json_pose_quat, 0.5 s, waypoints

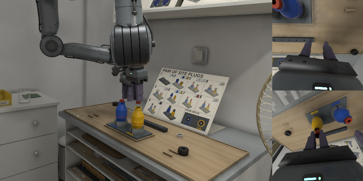R 264 -112 177, 13 -3 -99, 18 98 0, 17. L 368 73 125, 0 0 -100, 17 99 0, 41. Base. Camera -390 -792 398, 67 71 -20, 73 -68 6
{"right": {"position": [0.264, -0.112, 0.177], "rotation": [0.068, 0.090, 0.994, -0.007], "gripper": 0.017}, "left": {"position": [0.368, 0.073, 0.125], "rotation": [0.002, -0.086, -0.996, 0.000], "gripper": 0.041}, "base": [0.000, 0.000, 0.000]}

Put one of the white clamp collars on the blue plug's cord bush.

{"right": {"position": [0.264, -0.111, 0.177], "rotation": [0.069, 0.088, 0.994, -0.008], "gripper": 0.000}, "left": {"position": [0.468, 0.149, 0.065], "rotation": [-0.002, -0.113, -0.994, 0.002]}}
